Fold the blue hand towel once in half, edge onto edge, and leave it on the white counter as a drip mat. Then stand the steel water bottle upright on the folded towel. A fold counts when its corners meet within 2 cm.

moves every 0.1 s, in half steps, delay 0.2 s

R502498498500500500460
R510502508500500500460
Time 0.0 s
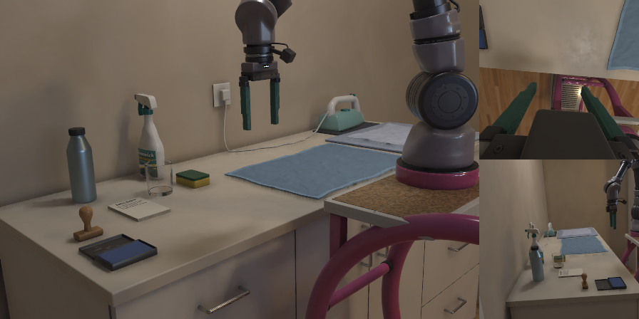C514 R510551546500600500573500568080e589431540

R524506524500500500460
R543510541
R557514555
R569516565
R577520573
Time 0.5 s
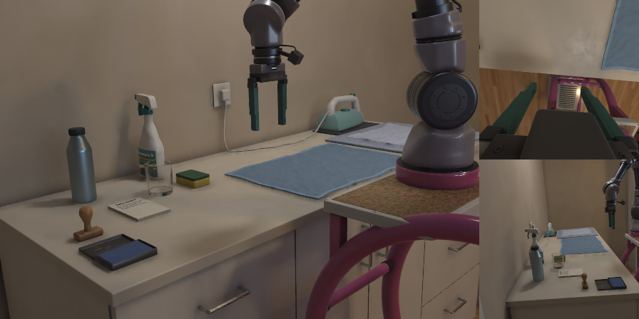C514 R517553552500600500573500568080e591430541

R579520575502500500472
R579520577
R579520577
R579520577
R579520577500498498500
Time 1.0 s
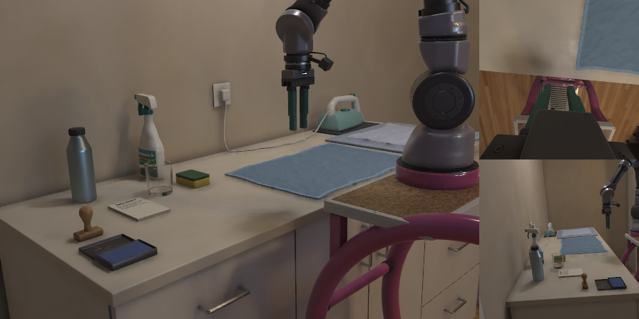C514 R537559572499600500573501568028e601429542

R579520579
R579522579
R579522577
R579520577502500500500
R579520577
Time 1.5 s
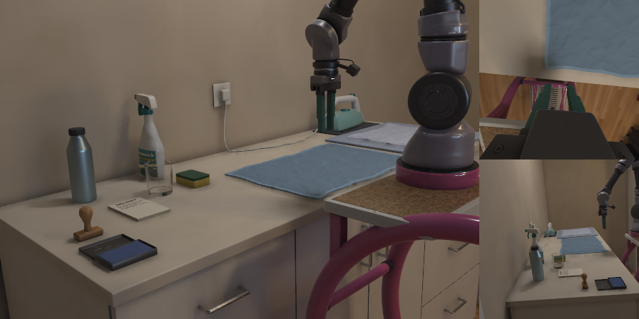C514 R558565593500600499573501569028e602429546

R579520577
R579522577
R577520577
R579520577
R579520577
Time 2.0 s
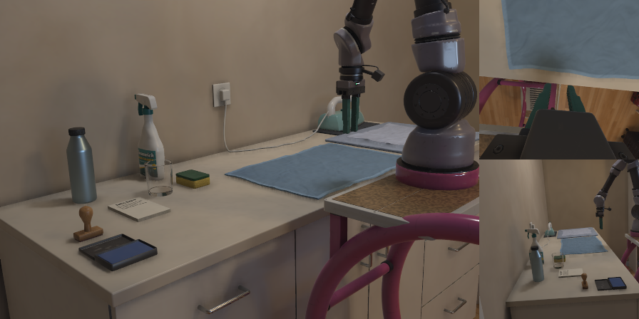C514 R579571614499600499573501568028e597430555

R579520577
R577520577e487526574
R577520577
R577522577
R581520577502498500500
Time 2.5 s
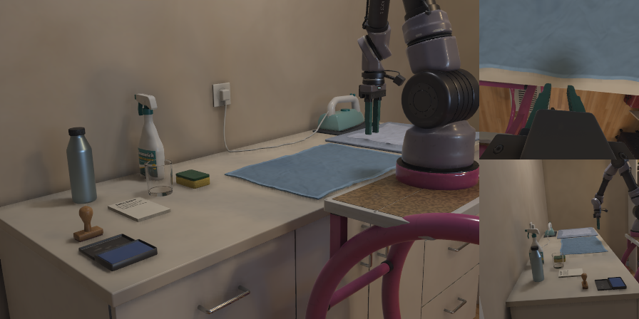C514 R599577635500600500573501569028e593436574

R579520577
R579520575
R577520575
R577518575
R573518573
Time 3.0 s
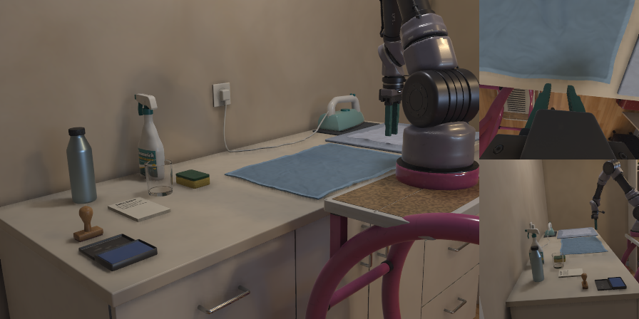C514 R621583656499600500572501569028e598445595

R567516565
R555512553e521538546
R542508539
R526504524
hold
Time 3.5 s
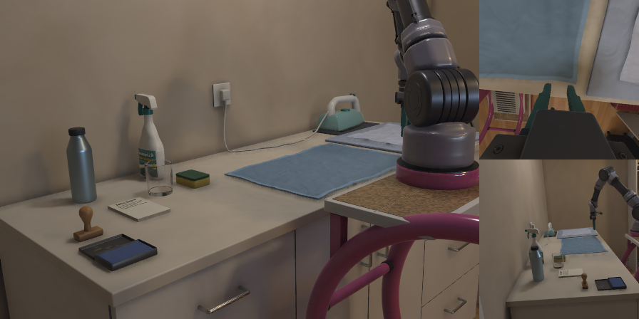C514 R638588674499600500572501569028e606456611

R500498500
hold
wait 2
R500496496
R500494496
R500494496
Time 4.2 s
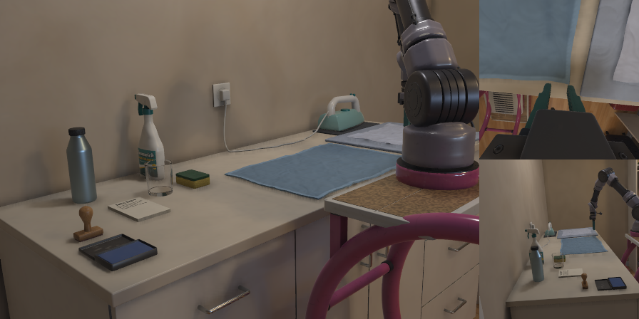C514 R640589676500600500572500569028e607458613

hold
hold
R502512496
R504530496
R506548498500500498500
R506556498
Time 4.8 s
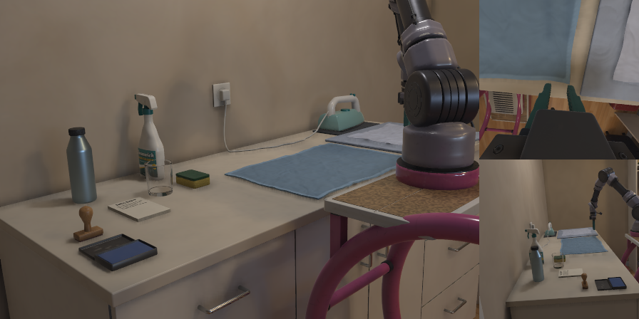C514 R640589676500600500572500569028e608458613

R504556496
R504550496
R502540498500500500500
R498528498
R498512498
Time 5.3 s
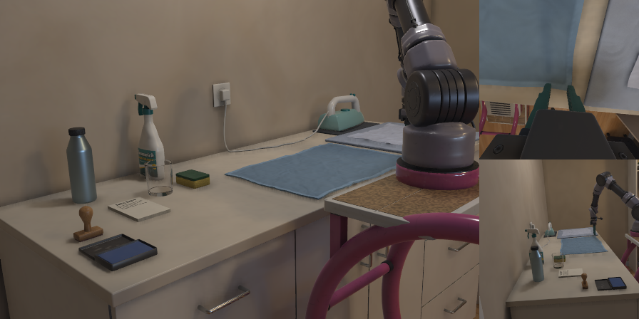C514 R642604675500600500572500569028e610466621

hold
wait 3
R500498496
R500502496
R500504498
R500504498
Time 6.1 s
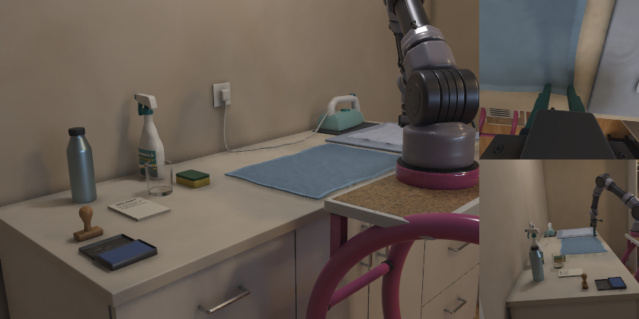C514 R642608675500600500572500569028e611468623

R500504498
R500504498
R500504498
hold
R500504498
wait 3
R500504498500498500490
R500504498500498500490
R500504498500500500490
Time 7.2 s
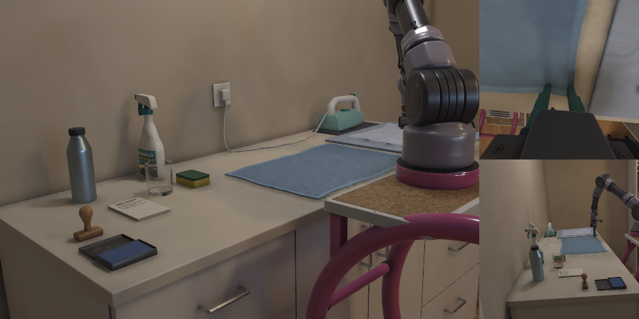C514 R642609675500600500572500569028e611469623

hold
R500502496500500500491
R500504496
R500504496500500500491
hold
R500504496500500500492
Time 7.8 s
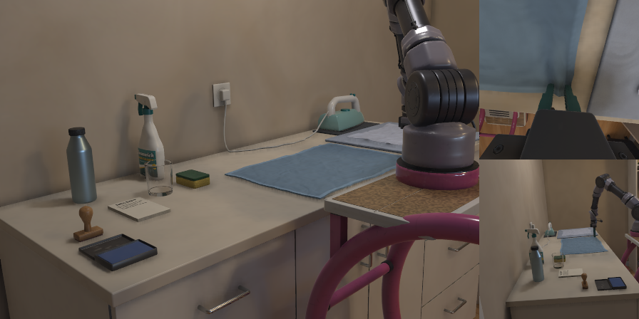C514 R642609676500600500572500570018e611469623

R500504496500500500495
hold
hold
R492490490
R486474482
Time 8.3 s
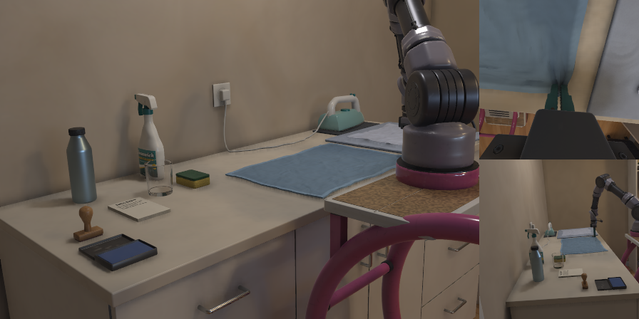C514 R642609676500600500572500570004e611469623

R478454474500500498490
R472436470
R464420464498500498500
R459412458
R455410455498500498500
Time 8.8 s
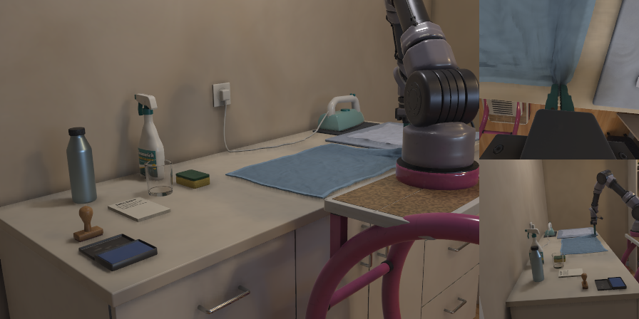C514 R637599671501600500572499570003e607462617

R449414449
R443424443496500498500
R439434439496500498500
R433444433494500496500
R429454427494500494500
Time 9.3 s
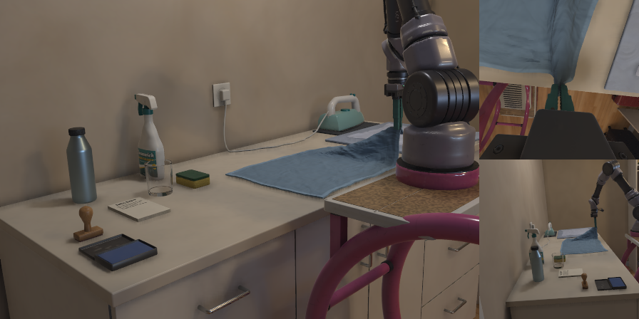C514 R623577658503600498572500570003e599446597

R427468425492500494500
R425476425492500494500e475478436
R423484425494500494500
R421488421494500494500
R423492421494502494500
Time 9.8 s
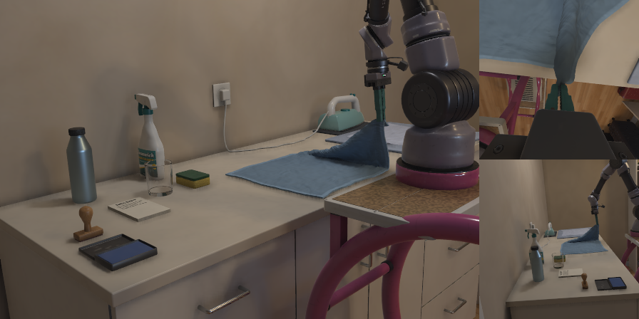C514 R604568639508599493572500570003e592437577

R423498423494502496500
R423504423494500496500
R425510423494500496500
R427516427
R433520433496500498500
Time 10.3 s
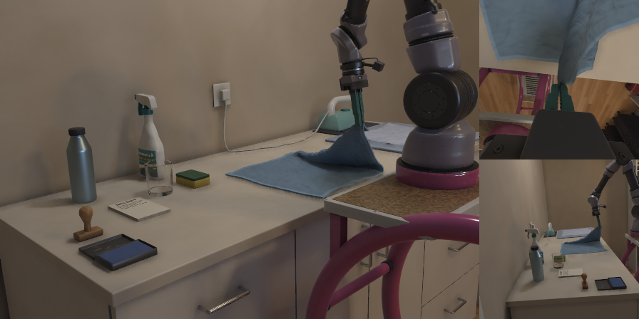C514 R584568619513598488572499569003e590433564

R443518443
R457516457498500498500
R478508474
hold
hold
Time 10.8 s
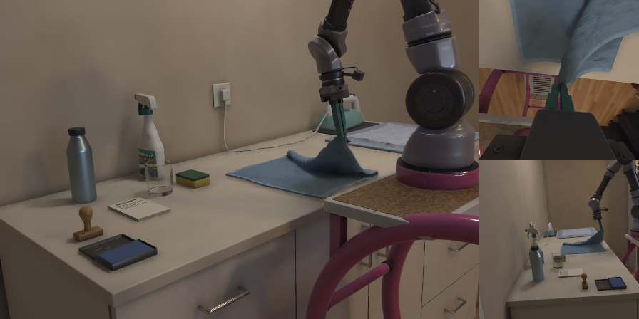C514 R569573605515598486572499569003e585434560

hold
hold
hold
R502498500
hold
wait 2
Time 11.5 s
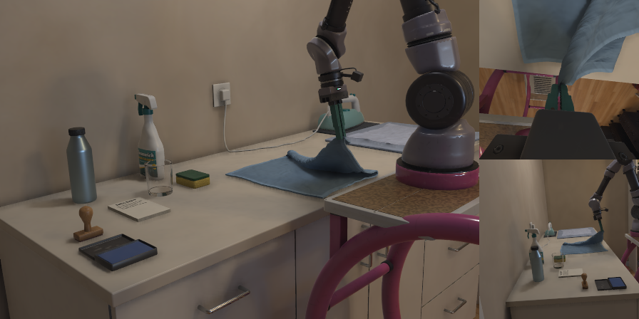C514 R569573605515598485572500569003e584434560

R492510484
R484526472
R478540462
R474548460
R476562464
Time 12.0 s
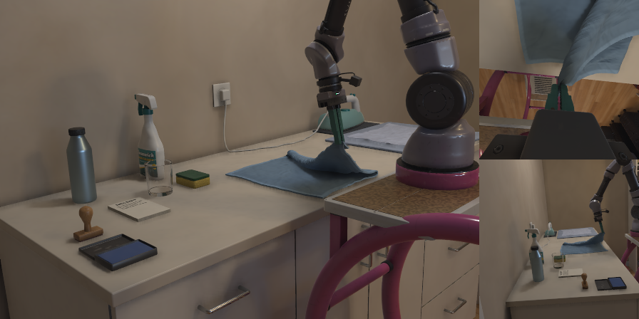C514 R567577601515598485572499569003e582435561

R480572472498500502500e432534535
R486572478
R488562482
R492548488
R494534490500500502540
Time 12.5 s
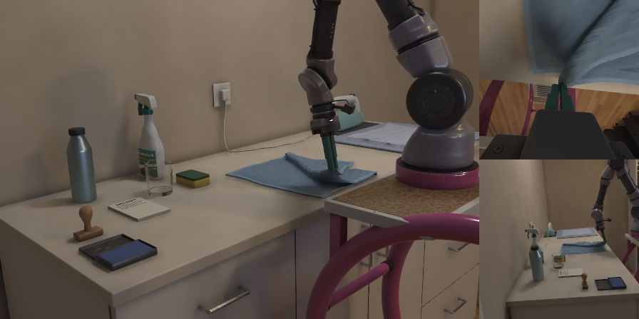C514 R561595594515598484572500569003e567442568

R496518494500500502540
R498504496500500500540
R500498498502500500540
R500498498502500500521
hold
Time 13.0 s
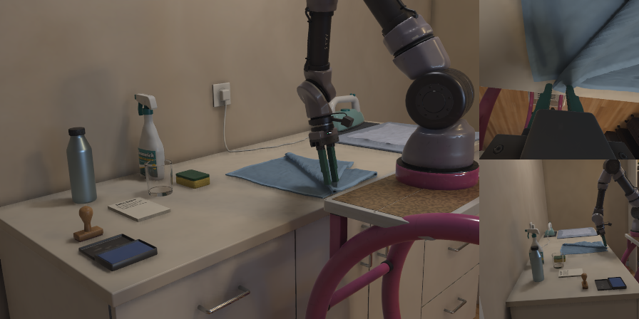C514 R560602592514598484572501569039e561447574

hold
hold
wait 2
R500478498500504500500
R502456502502508502500
R504440512504512502500
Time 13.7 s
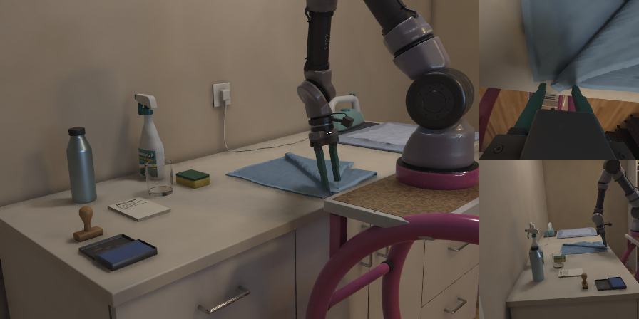C514 R560602592514598485572500569045e560447573

R510436526506514502500
R519450554506518504500
R529470580506520504483
R533488596506518502500
R535498598506518502500
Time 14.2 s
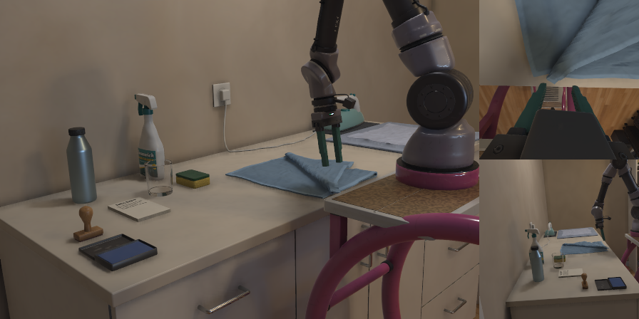C514 R562588599510599487580500561045e572439566

R535502598506518502500
R535502598508518504500
R533500596508516504500
R535502596506516502500
R535502598506516502500
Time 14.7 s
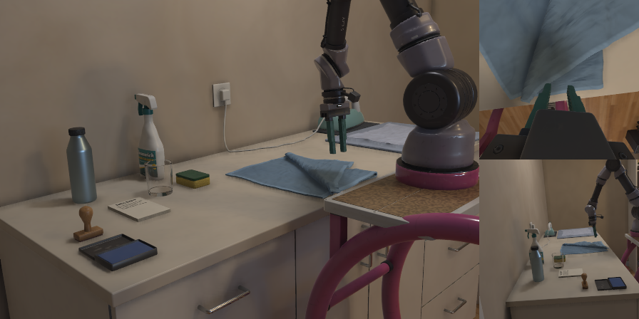C514 R571588625506599491589499546028e574443578

R535502596508518504500
R533500596508518504500e503528550
R533500594506516502500
R529500586506514502500
R527500574506514502500
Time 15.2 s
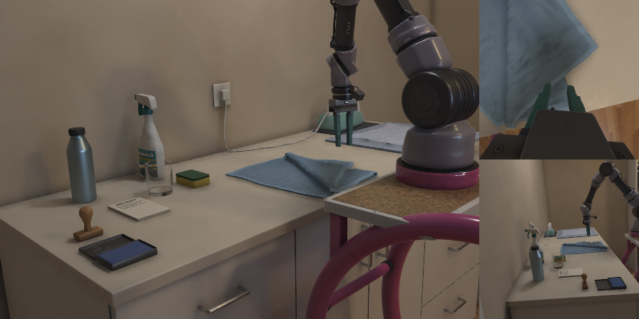C514 R580589651502600495595500531028e576449593

R521498558506510502500
R517498542504508502500
R508498520
R502498506
hold
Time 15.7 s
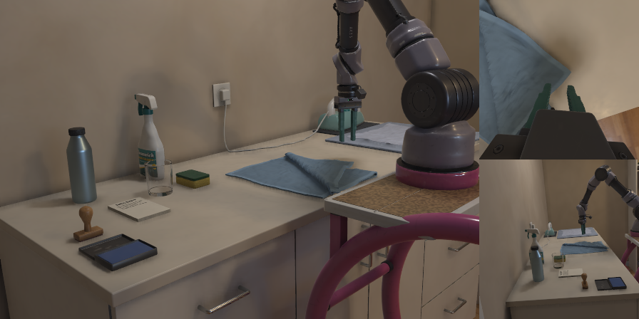C514 R587589670500600499598500521028e578456603

R500496496
hold
hold
hold
R498496494
hold
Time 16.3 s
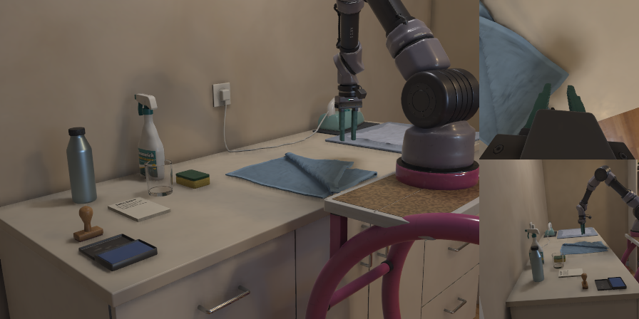C514 R587589671500600499598500521028e578456603

hold
hold
R500514498
R500532498
R502550496
R502556496
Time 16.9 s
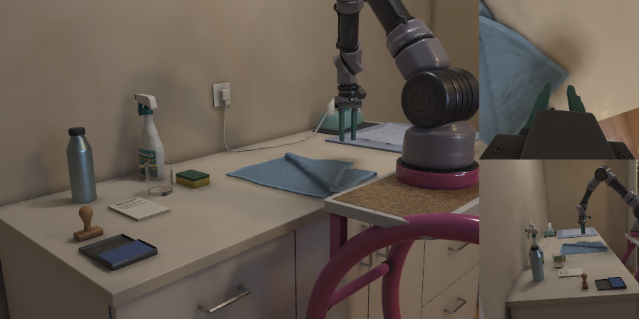C514 R587590670500600500598500521028e578456604

R502558496
R502550498502502500500
R500538498
R500528496
R500512498
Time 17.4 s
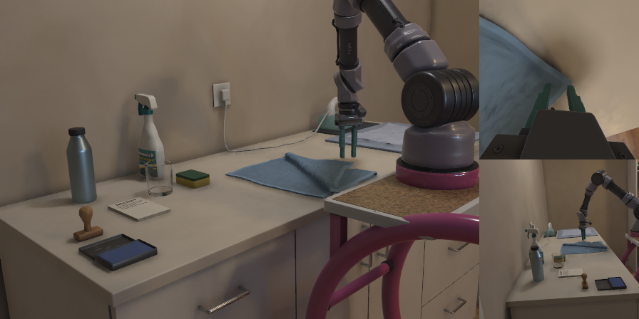C514 R588605670500600500598500520028e577464612

hold
hold
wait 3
R500500498
hold
hold
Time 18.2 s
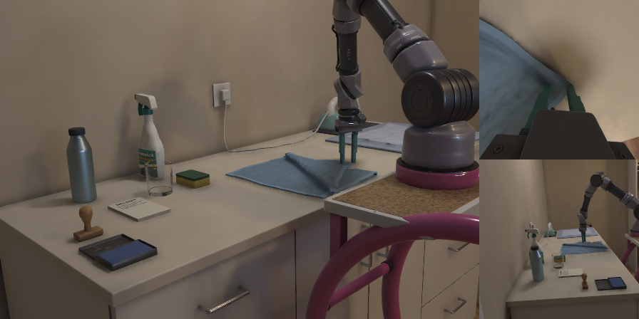C514 R588609670500600500598500520028e577466614

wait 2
R500500498
R500502498500498500490
R500502498500500500490
R500502498500500498490
R500502498500500498490
R500502498500500500491
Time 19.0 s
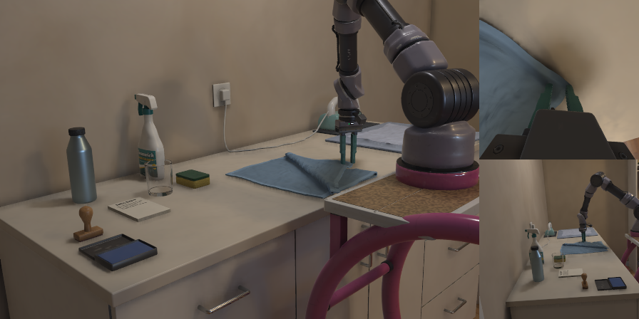C514 R588609670500600500598500520019e577466614

R500504498
R500504498502500500491
hold
R500502496500500500495
R500502496500500500495
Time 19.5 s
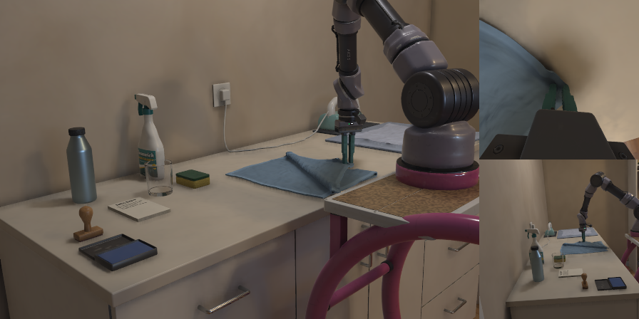C514 R588609670500600500598500520010e577466614

R500504496
hold
hold
R492488494500500500490
R482470492
R472446490
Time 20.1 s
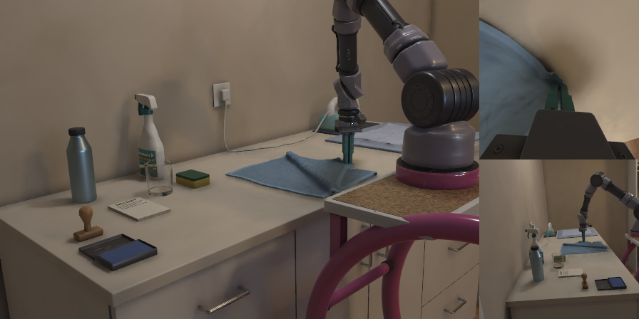C514 R588609670500600501598500520004e577466614

R464428488
R454414487
R444408483
R432410481
R424418479
